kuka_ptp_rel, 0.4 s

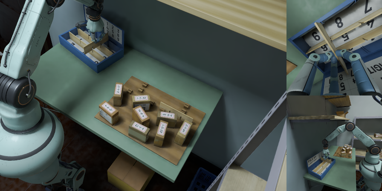R joints -8 38 87 2 49 -14, 562 91 116, 3 5 -100, 93 36 4, 0, tips 0 -6 145, 9 6 146, -6 3 145. Torso joints 310. Base. Camera -302 -671 1047, 57 28 -78, 53 -85 8

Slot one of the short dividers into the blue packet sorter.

PTP_REL {A1 0.09, A2 1.23, A3 -0.49, A4 0.35, A5 0.01, A6 -0.31}
GRIP(6.7)
